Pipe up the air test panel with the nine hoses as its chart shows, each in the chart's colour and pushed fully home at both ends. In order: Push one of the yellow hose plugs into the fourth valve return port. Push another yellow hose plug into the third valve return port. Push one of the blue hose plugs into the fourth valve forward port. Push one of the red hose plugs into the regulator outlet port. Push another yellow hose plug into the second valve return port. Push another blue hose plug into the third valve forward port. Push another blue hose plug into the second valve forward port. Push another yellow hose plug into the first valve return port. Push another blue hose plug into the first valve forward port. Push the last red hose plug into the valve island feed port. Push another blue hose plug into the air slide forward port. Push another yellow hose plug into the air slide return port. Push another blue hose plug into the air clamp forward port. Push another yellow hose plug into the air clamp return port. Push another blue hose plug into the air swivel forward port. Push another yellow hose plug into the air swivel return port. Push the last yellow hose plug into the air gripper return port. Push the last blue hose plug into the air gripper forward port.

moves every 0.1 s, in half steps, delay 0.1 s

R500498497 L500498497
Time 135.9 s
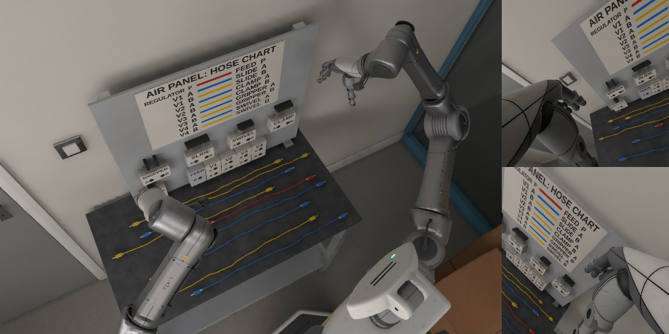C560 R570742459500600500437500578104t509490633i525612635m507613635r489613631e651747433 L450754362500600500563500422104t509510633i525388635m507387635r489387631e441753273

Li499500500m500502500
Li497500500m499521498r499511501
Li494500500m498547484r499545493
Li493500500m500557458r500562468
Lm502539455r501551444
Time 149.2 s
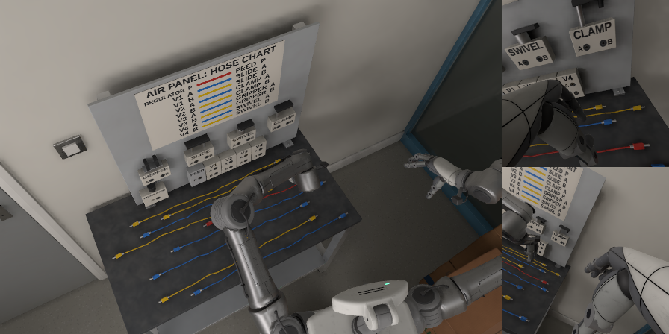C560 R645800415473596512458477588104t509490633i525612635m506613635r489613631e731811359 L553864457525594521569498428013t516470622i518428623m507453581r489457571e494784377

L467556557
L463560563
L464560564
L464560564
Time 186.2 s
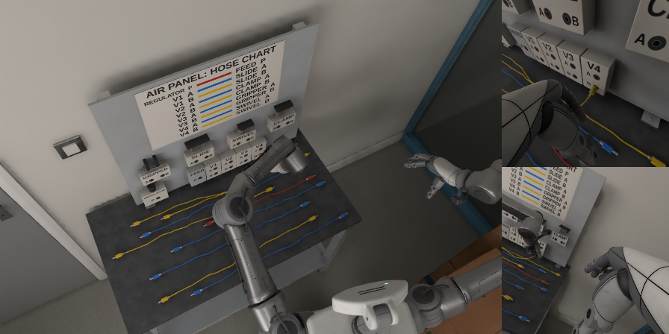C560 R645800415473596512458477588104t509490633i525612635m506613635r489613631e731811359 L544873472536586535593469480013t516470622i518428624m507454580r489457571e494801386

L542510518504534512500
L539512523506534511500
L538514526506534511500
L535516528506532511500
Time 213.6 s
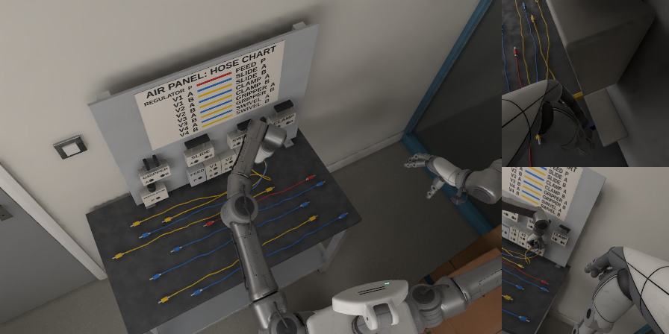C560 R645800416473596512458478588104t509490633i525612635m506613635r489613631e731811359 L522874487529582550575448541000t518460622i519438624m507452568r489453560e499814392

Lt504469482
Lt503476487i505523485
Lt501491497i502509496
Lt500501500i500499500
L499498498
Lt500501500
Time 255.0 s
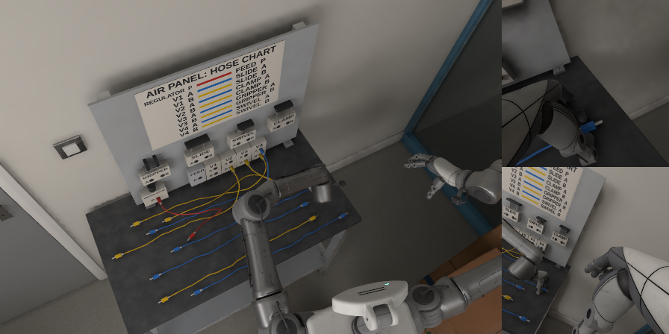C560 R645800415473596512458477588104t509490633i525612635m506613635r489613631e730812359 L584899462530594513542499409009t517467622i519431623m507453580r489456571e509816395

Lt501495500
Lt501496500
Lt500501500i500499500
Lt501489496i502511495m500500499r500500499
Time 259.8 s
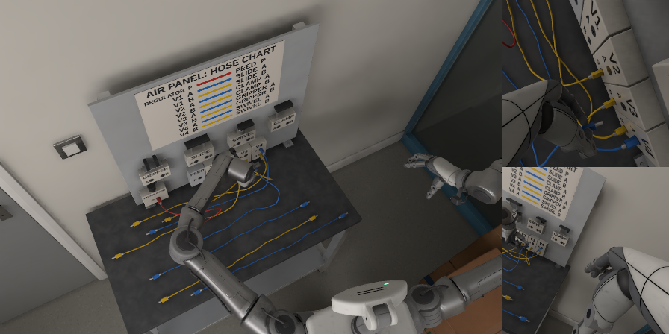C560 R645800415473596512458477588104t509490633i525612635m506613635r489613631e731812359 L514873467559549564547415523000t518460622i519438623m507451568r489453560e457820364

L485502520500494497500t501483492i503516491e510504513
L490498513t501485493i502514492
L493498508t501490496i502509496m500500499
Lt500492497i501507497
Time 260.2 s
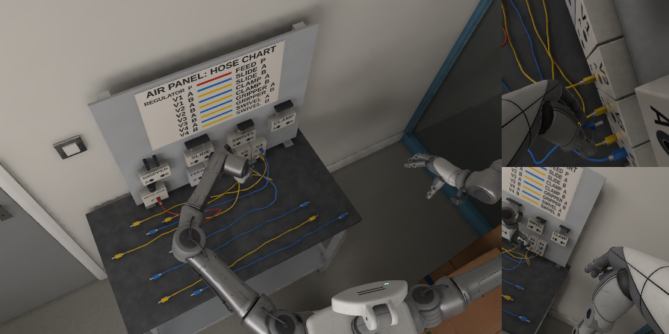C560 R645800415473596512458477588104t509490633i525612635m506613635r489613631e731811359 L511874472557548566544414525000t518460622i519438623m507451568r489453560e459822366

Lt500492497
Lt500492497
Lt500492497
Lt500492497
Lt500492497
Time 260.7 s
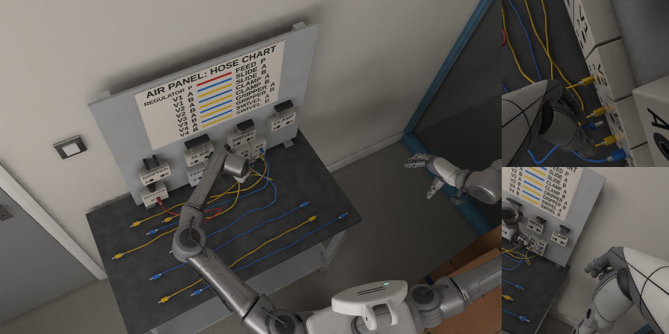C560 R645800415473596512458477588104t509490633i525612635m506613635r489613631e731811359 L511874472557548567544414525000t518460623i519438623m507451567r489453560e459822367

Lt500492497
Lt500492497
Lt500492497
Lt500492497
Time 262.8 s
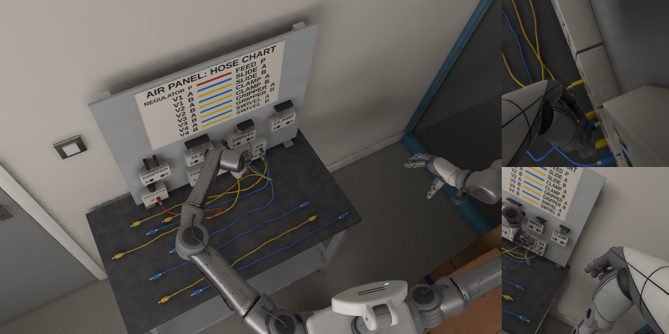C560 R645800415473596512458477588104t509490633i525612635m506613635r489613631e731812359 L508874477559548565543413525000t518460622i519438624m507451567r489453560e461824369

L498498504t504468481i506530478r500499499
L498498504t504468482
L496498508t504468481
L493498511t504468481
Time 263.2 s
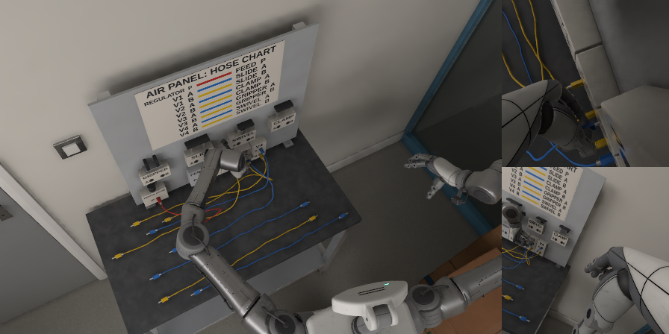C560 R645800415473596512458477588104t509490633i525612635m506613635r489613631e731812359 L508874477559548565543413525000t518459623i519438623m507451568r489453560e462824370

L493498511t504468481
L492498512t504468482
L491500515t504469482
L490500516t504469482
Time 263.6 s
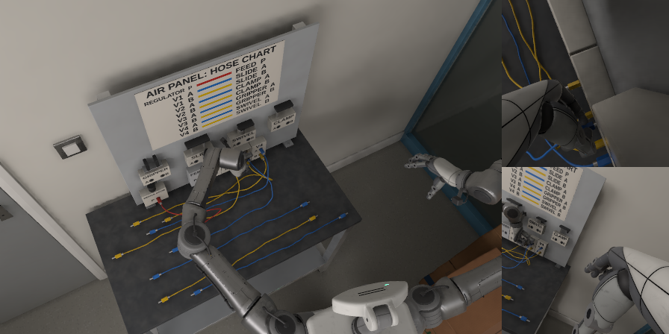C560 R645800415473596512458477588104t509490633i525612635m506613635r489613631e731812359 L507874478559548565543413525000t518459622i519438623m507451568r489453560e463825371

Lt504468482
L497498505t504468482i507530479
L498498501t504468482
L500500497t504468482
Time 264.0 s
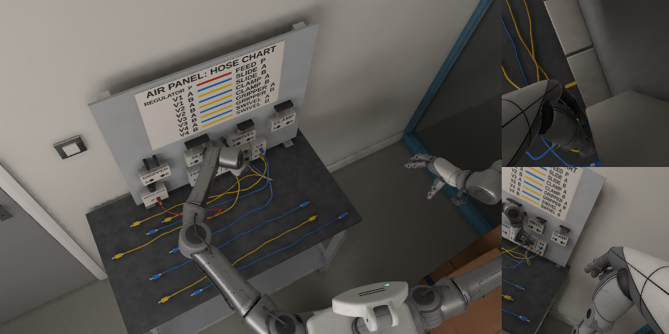C560 R645800415473596512458477588104t509490633i525612635m506613635r489613631e731812359 L507874479559548565543413525000t518459622i519438623m507451568r489453560e463825371

Lt504468482
Lt504468482
Lt504468482
Lt504468482
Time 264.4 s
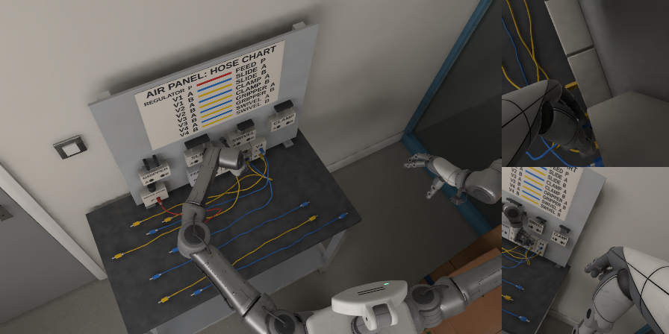C560 R645800415473596512458477588104t509490633i525612635m506613635r489613631e731812359 L507874479558548566543413525000t518459623i519438623m507451568r489453560e463825371

Lt502481492i504518490
Lt500498499i500502499
Lt500501500i500499500
hold
Lt500501500i500499500
Li500499500
Lt499504500i499495500
Lt499509499i499491500m500501505r500502505
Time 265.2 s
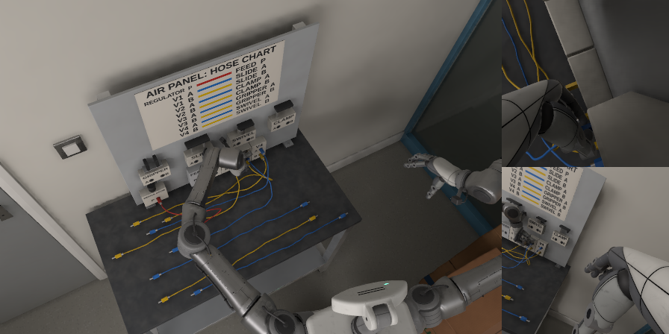C560 R645800415473596512458477588104t509490633i525612635m506613635r489613631e731812359 L507874479559548565543413525002t518462623i519436623m507451568r489453560e463825371

Lt499510499i499490500m500501506r500503507
Lt499505500i499496500m500500506r500503507
Lt500501500i500501500m499500506r500501506
Lt500499500m499501505
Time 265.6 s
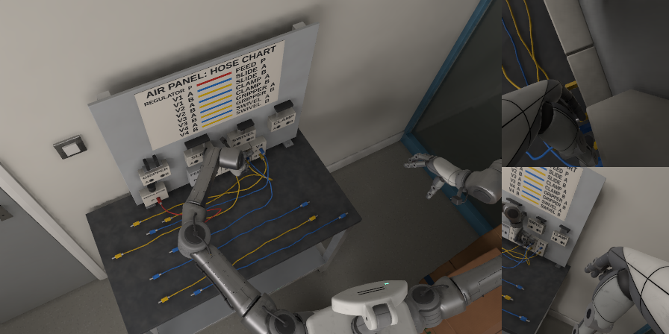C560 R645800415473596512458477588104t509490633i525612635m506613635r489613631e731811359 L507874479559548565543413525015t516471622i518427623m507452575r489457568e463825371

Lt500499500m500501504
Lr500500501
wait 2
L499496496
L497494492
L494492487
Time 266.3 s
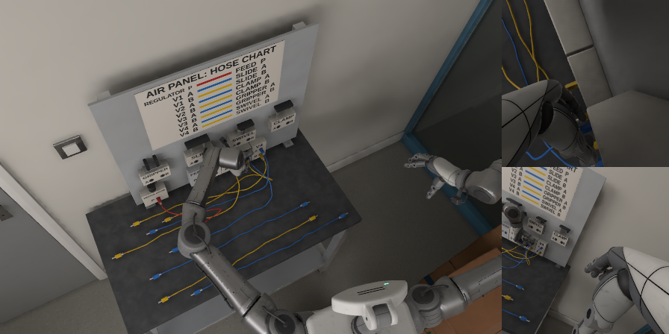C560 R645800415473596512458477588104t509490633i525612635m506613635r489613631e731811359 L507874479559548565543413525013t516470622i518429623m507453580r489456571e463825371

L494490479500502500500
L499486473500506503500
L504480463501510507500
L513476459504514512500
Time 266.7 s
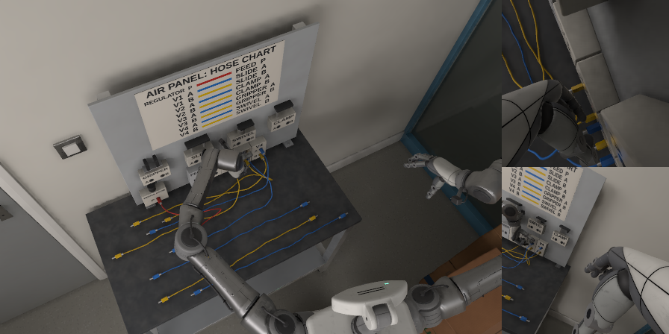C560 R645800415473596512458478588104t509490633i525612635m506613635r489613631e731811359 L506872475559548564544414524013t516470622i518429623m507453580r489456571e460823368

L522476460505520516500
L531476462507524518500
L535478464506528521500
L541480468506528521500
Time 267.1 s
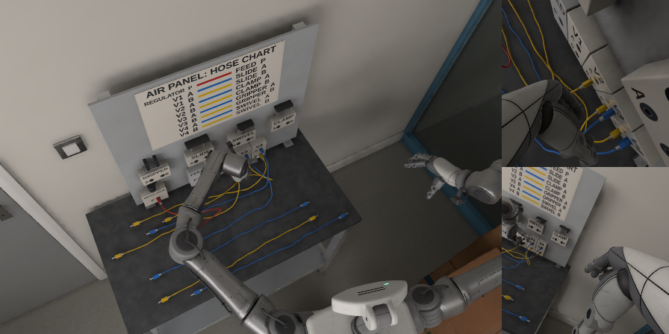C560 R645800415473596512458478588104t509490633i525612635m506613635r489613631e731812359 L511867467562553558557419513013t516470622i518429623m507453580r489456571e457818363

L544484472506528521500
L546488474506528521500
L547490475507528522500
L548492477507528522500e518478513
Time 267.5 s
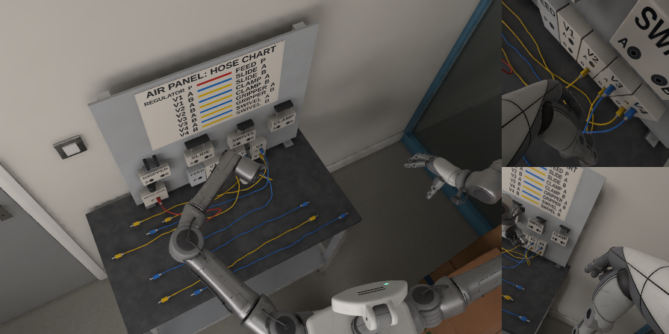C560 R645800415473596512458478588104t509490633i525612635m506613635r489613631e731812359 L520864460564560548570429495013t516470622i518429623m507453580r489456571e458813363

L549494479506528521500e520480515
L551496480506530521500e522484518
L548502480506528521500
L549504479506528521500
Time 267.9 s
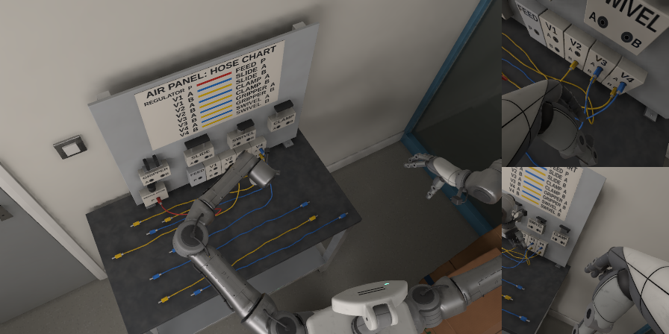C560 R645800415473596512458478588104t509490633i525612635m506613635r489613631e731811359 L531864455563568537578442476013t516470622i518429623m507453580r489456571e462809366

L548508477507528522500
L547508475507528522500
L544512472506528521500
L540516470508528519500
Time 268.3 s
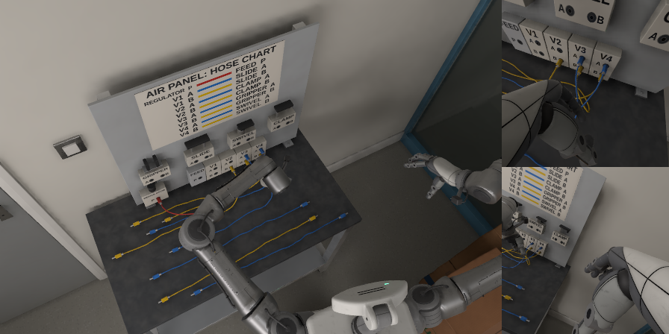C560 R645800415473596512458478588104t509490633i525612635m506613635r489613631e731811359 L542866450558577528579457456013t516470622i518429623m507453580r489456571e467806370

L538520470509528521500
L535522470507526522500
L535526470506528521500
L533530471506528521500
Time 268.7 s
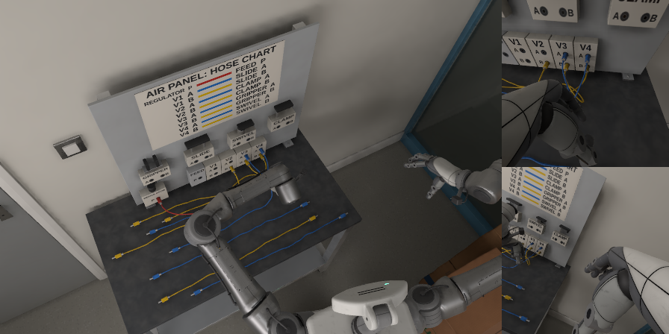C560 R645800415473596512458478588104t509490633i525612635m506613635r489613631e731811359 L550871444550584521573472438013t516470622i518429623m507453580r489456571e471804373

L529534472506528521500
L527538476509528521500
L527542479508526519500e532504523
L525546483507524518500
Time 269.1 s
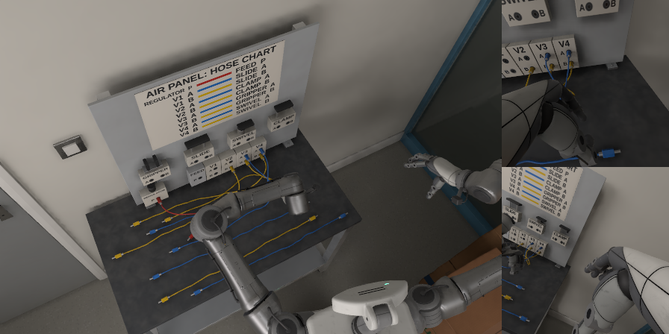C560 R645800415473596512458478588104t509490633i525612635m506613635r489613631e731811359 L557879439540590517561487422013t516470622i518429623m507453580r489456571e476805377

L521544488505520516500
L515540493504516512500
L509530495503510508500
L505520496501506504500
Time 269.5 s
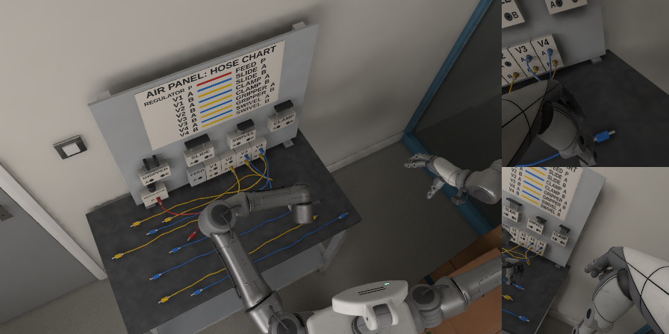C560 R645800415473596512458477588104t509490633i525612635m506613635r489613631e731811359 L561889436532594515549497413013t516470622i518429623m507453580r489456571e482807381

L503508498
hold
hold
hold
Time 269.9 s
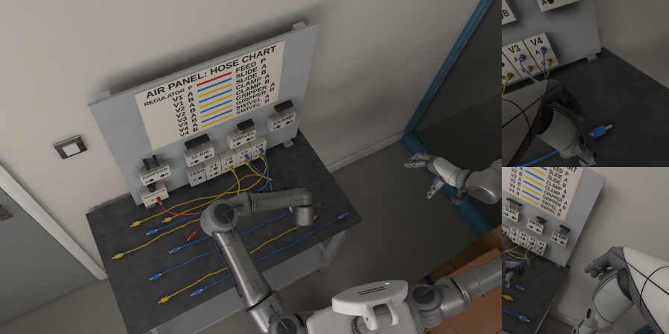C560 R645800415473596512458477588104t509490633i525612635m506613635r489613631e731811359 L562892436530594514547498412013t516470622i518429623m507453580r489456571e483808383

L502502499
L506510501
L510520503
L511526504
L511524504
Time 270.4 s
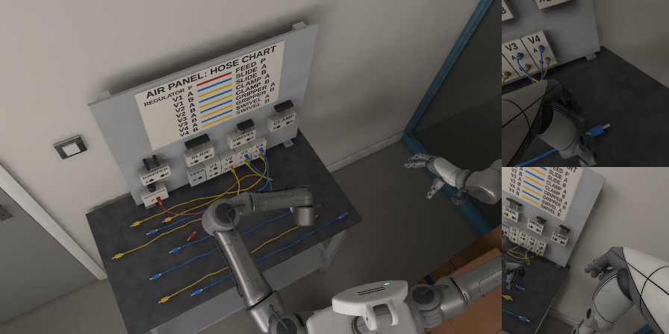C560 R645800415473596512458477588104t509490633i525612635m506613635r489613631e731811359 L564894437530594514547498412013t516470622i518429623m507453580r489456571e485810384

L510520503
L504514499
L500508500
hold
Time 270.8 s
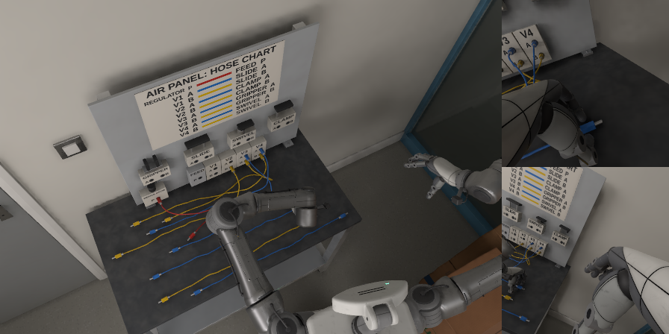C560 R645800415473596512458477588104t509490633i525612635m506613635r489613631e731811359 L566899438530594514547498412013t516470622i518429623m507453580r489456571e487813386

L500506497i500499501
Lt500498500i500501500
Lt500494499i500505499m500500498r500500498
Lt501489498i502510497m500500496r500500497
Lt502480493i504519491r500500497
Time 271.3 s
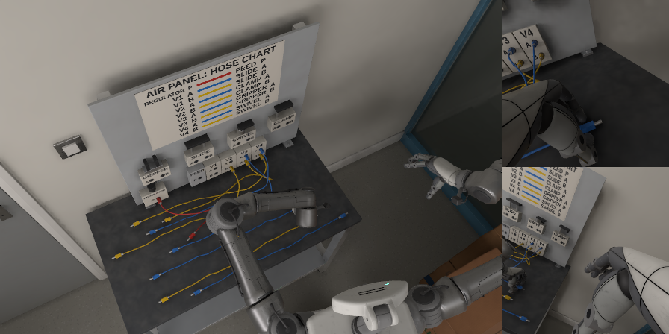C560 R645800415473596512458477588104t509490633i525612635m506613635r489613631e731811359 L566899438530594514547498412008t517467621i518432622m507453578r489456570e487814386

Lt503471488i506526485m500500497r500500497
Lt502474489m500500497r500500497
Lt502476490i504521489m500500497r500500497
L499502498t502478491i504520489m500500497r500499497
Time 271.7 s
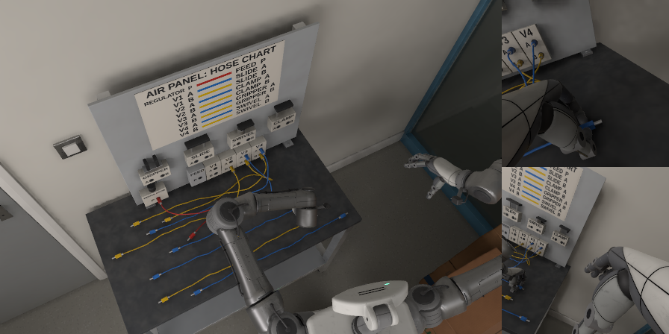C560 R645800415473596512458477588104t509490633i525612635m506613635r489613631e731811359 L566899438530594514547498412000t518460620i519438620m507453574r489456566e487814387

Lt502478490i505521488m500500497r500499497
L498502497t502477489m500500497
Lt502476489i505522487m500499498r500499498
Lt502476488i505522486m500499498
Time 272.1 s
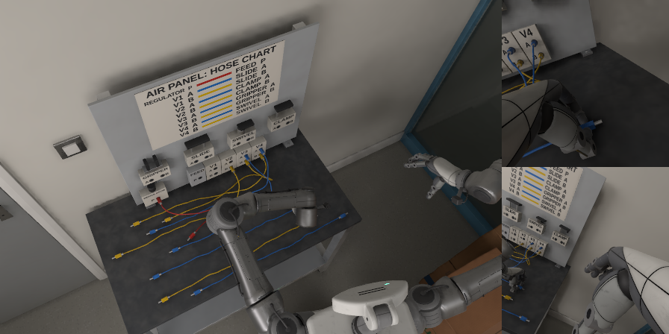C560 R645800415473596512458477588104t509490633i525612635m506613635r489613631e731811359 L566899438530594514547498412000t518460620i519439621m507453570r489455562e487814386

Lt502475488i505523486r500499499
Lt502474487i505523485m500499499r500499499
Lt502474487
Lt502475487
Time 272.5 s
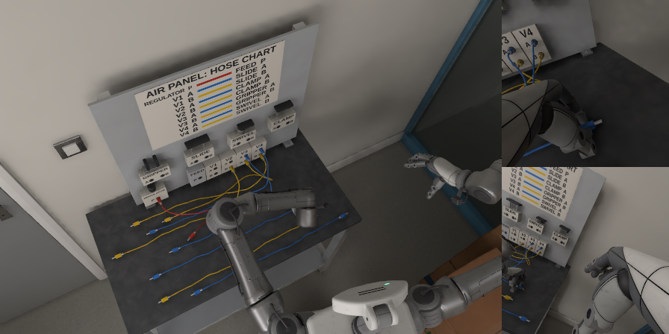C560 R645800415473596512458477588104t509490633i525612635m506613635r489613631e731811359 L566899438530594514547498412000t518460620i520439621m507452568r489454561e487814386

L499500498t502477488i505521486
L499498498t502480491i504518489
L498492497t501482492i503516491
L495480497502498499500t501484493i503515492
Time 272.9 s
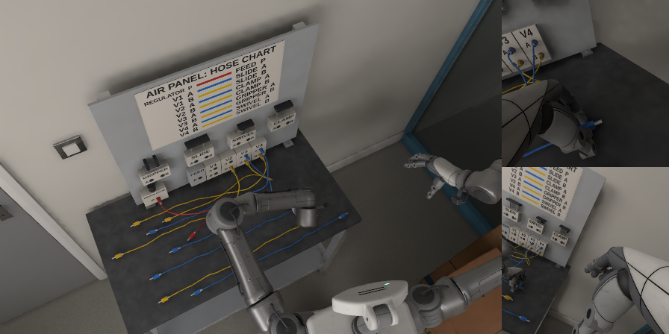C560 R645800415473596512458477588104t509490633i525612635m506613635r489613631e731811359 L566899438530594514547498412000t518460621i519439621m507451568r489454560e487814386

L492468496500494497500t500489495i502511494m500500499r500499499
L485454494498488494500t500494497i499505497m500499498r500499498
L478444492497482490500t500497499i499502499m500500499r500499499
L469440494496474488500t500496498i500503498
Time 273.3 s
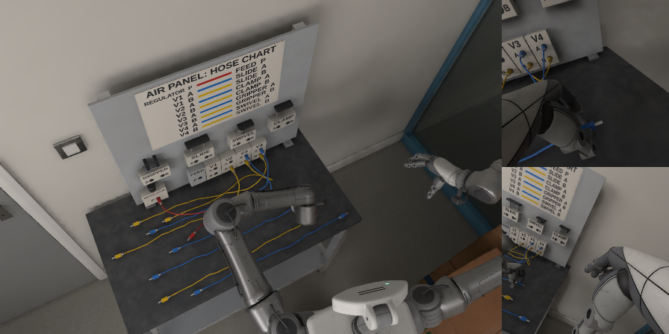C560 R645800415473596512458477588104t509490633i525612635m506613635r489613631e731811359 L564891437532593516552496415000t518461621i520438622m507451567r489453559e485810384

L465440495494470487500t500494498i501505498r500501501
L463442499495468484500t500493497i501507497e477472475
L462446500495468484500t500491496i501509496m500500501
L456452502495468484500t500492497i501507497
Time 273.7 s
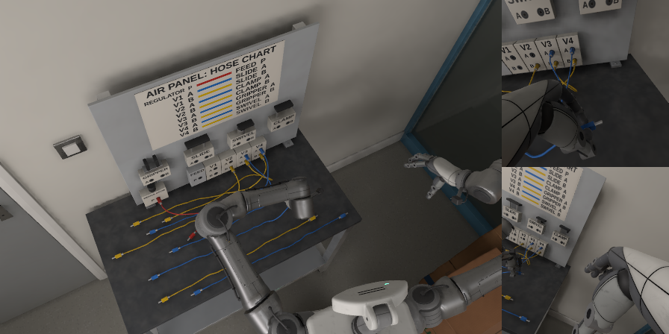C560 R645800415473596512458477588104t509490633i525612635m506613635r489613631e731811359 L556878437538590520569486429000t518461621i519438622m507451567r489453560e479804379

L453454505495468484500t500495498i501505498
L449460507493468485500t500496499i501503499
L448464508493468485500t499497499i500502499
L446470510496468485500t500496498i501504498
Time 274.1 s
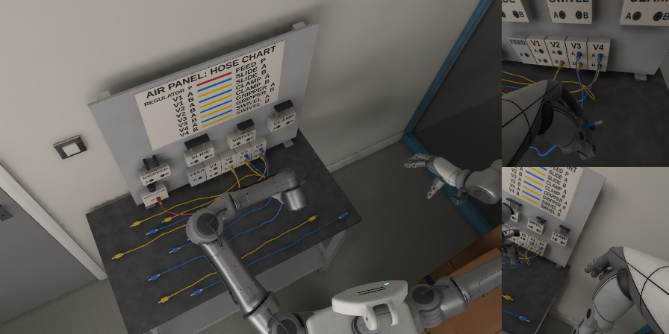C560 R645800415473596512458477588104t509490633i525612635m506613635r489613631e731811359 L546869439543586527582475449000t518461621i520438622m507451568r489454560e473801372

L443476509496470485500t500494497i501506497
L439482510495470484500t500495498i501504498
L438486511495468484500t500495499i500505499
L436492513496468485500t500494499
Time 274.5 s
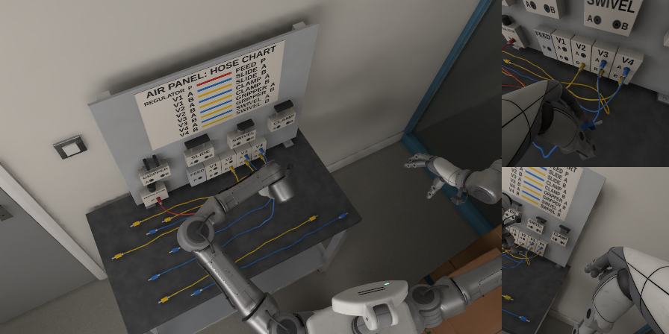C560 R645800415473596512458477588104t509490633i525612635m506613635r489613631e731811359 L534864442546582534588463471000t518461621i520438622m507451568r489454560e466801367

L437498514494468487500t500492498i501507498
L437502514493468485500t501490496i502509496
L440506515495468484500t500492497i501507497
L438510516496468485500t500491496i501509495
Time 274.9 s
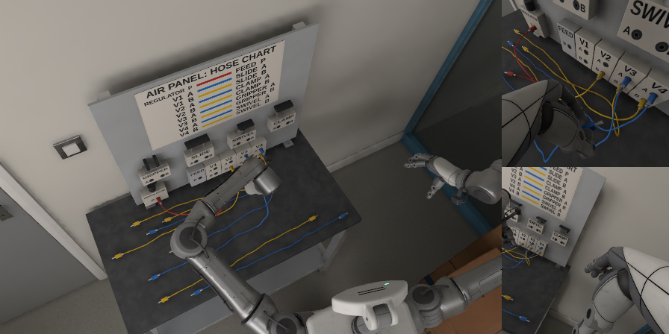C560 R645800415473596512458477588104t509490633i525612635m506613635r489613631e731811359 L520864446546578542587452495000t518461622i520438623m507451568r489454560e461804362

L441514519496468485500t501489495i502510494e489512493
L445518521496466485500t501487495i502512494
L447522524496468485500t501485494i503513493
L451526529496470485500t501485494
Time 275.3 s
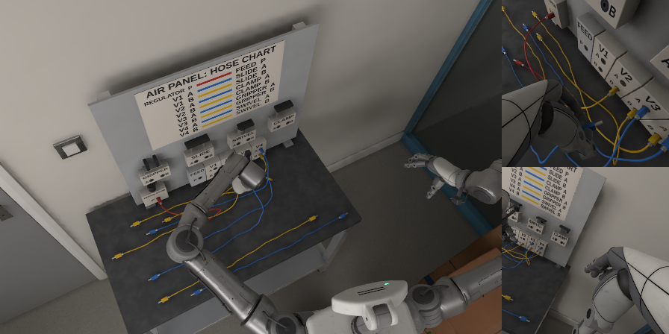C560 R645800415473596512458477588104t509490633i525612635m506613635r489613631e731811359 L508867451543575550580442518000t518461622i519439622m507451568r489454560e458807360

L455526533496472485500t501484493i502515492
L462522536498476488500t501484493
L469516535499482493500t501484493
L477508529499490496500t501484493
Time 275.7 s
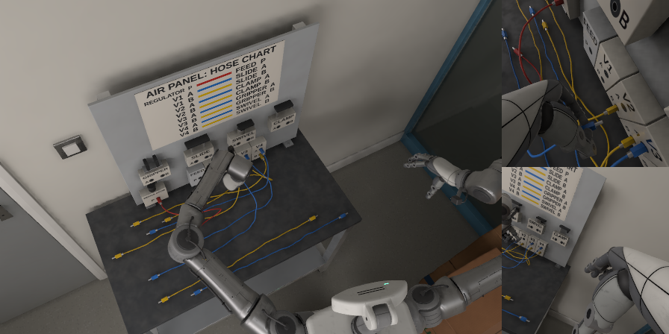C560 R645800415473596512458477588104t509490633i525612635m506613635r489613631e731811359 L498873459540572556569436534000t518460622i519438622m507451568r489454560e458812363

L485502522500494497500t501484493
L490500513t501484493
L492498506t501486495i502513494
Lt500491497i501508497
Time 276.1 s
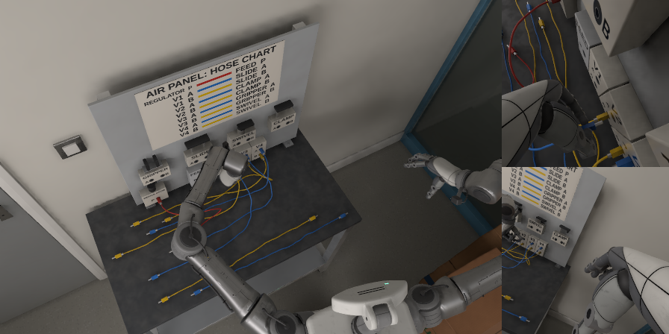C560 R645800415473596512458477588104t509490633i525612635m506613635r489613631e731811359 L495874464539572557566434537000t518460622i519438622m507451568r489454560e460815366

Lt500493498i501506498
Lt500493497i501506497
Lt500493497
Lt500493497
hold
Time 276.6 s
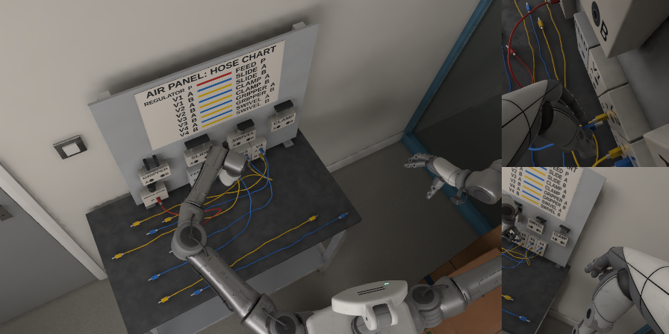C560 R645800415473596512458477588104t509490633i525612635m506613635r489613631e731811359 L495874464539572558566434537000t518461622i519438623m507451568r489454560e460815366

hold
hold
L497500502499502498500
L495500507497504500500
L493500511
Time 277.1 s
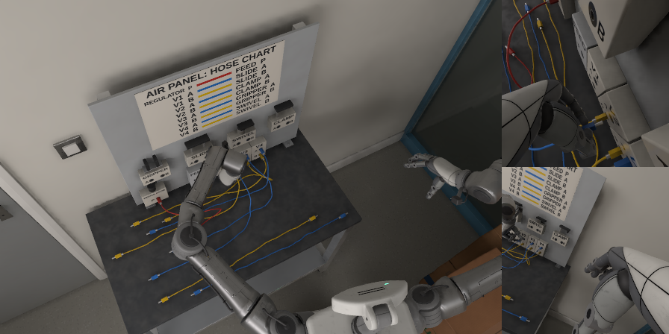C560 R645800415473596512458477588104t509490633i525612635m506613635r489613631e731811359 L495874464540572557566434537000t518461622i519438623m507451568r489454560e460815366

L492500512499502498500
L492498512t500493497
L493498511t500493497
L493498508t500493497
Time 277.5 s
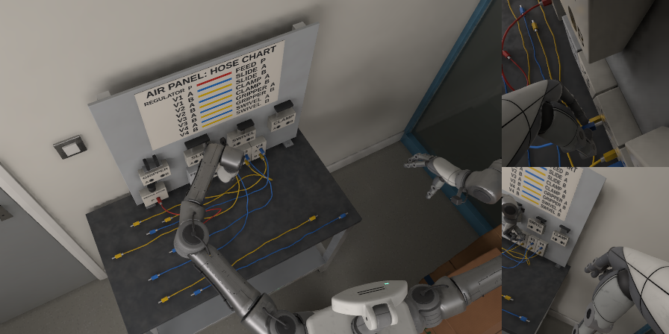C560 R645800415473596512458477588104t509490633i525612635m506613635r489613631e731811359 L493874467541573555566435536000t518461622i519438623m507451568r489454560e462816368

L495498507t500493497
Lt500493497
Lt500491497i501508496
Lt500490496i502510495
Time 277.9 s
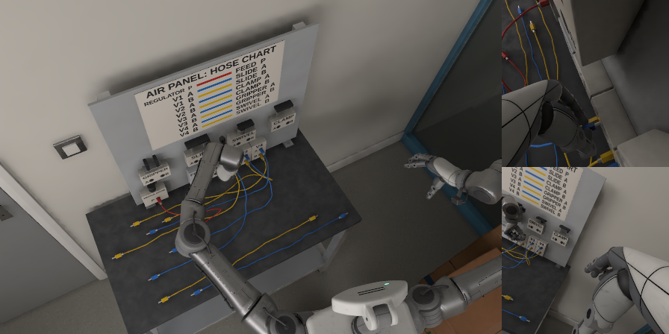C560 R645800415473596512458477588104t509490633i525612635m506613635r489613631e731811359 L493874469541572555566435536000t518461622i519438623m507451568r489454560e462817369

Lt500488495i502512494
Lt501483493i503516492
L498498501t502474487i505524484m500500501r500500501
Lt503470483i506528480
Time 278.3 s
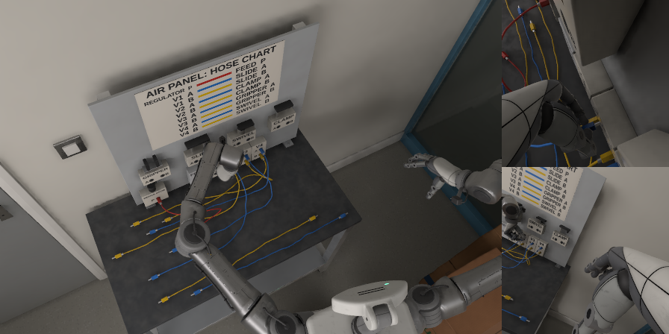C560 R645800415473596512458477588104t509490633i525612635m506613635r489613631e731811359 L493874469541572555566435536000t518460622i520438623m507451568r489454560e462817369

L498498504t504469483i506529479
L498500504t504469483m500500499
L495500507t503469483r500500499
L493500511t504469482
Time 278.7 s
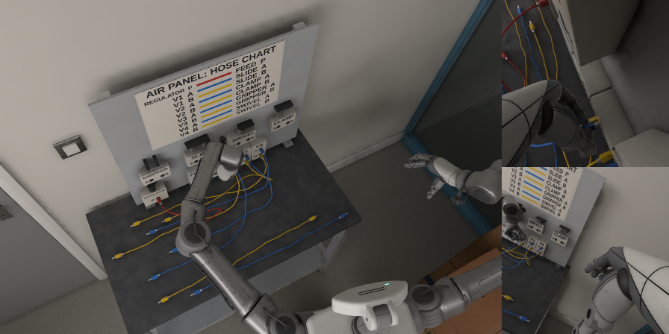C560 R645800415473596512458477588104t509490633i525612635m506613635r489613631e731811359 L493874469541572555566435536000t518460622i519439623m507451568r489454561e463817369

L493500511t504469482
L492498512t504469482
L491500515t504469483
L490500516t504469483i507529480
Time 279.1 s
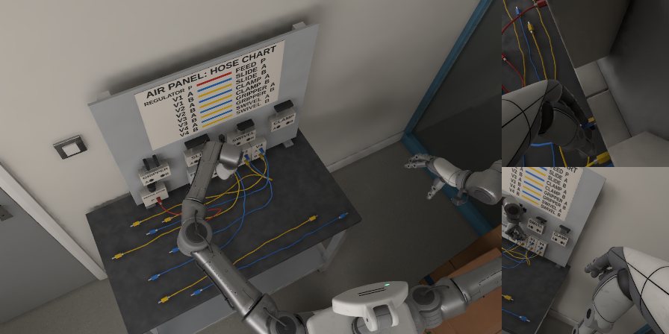C560 R645800415473596512458477588104t509490633i525612635m506613635r489613631e731811359 L492874470541573555566435537000t518460622i519438623m507451568r489454560e464817370

Lt504469483
Lt504469483
L497500505t504469483
L498500501t504469483
L499500498t504469483
